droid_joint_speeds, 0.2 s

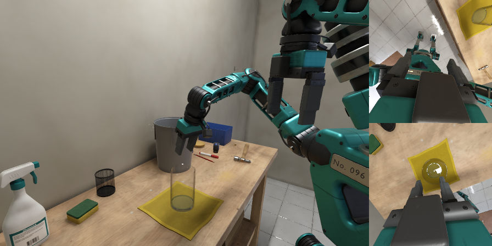R joints -28 134 34 105 -73 82 -82, 448 -342 268, 16 -30 -94, -86 -51 1, 45. L joints 148 5 -92 77 147 -104 78, 281 -40 463, 0 0 -100, 0 -100 0, 94. Torso joints 237. Camera 575 331 545, -18 -95 -25, -98 18 2

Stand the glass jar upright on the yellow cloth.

[0.02, -0.01, 0.00, 0.01, 0.00, 0.01, 0.00, 0.52, 0.00, 0.00, 0.00, 0.00, 0.00, 0.00, 0.00, 0.00, 0.000]
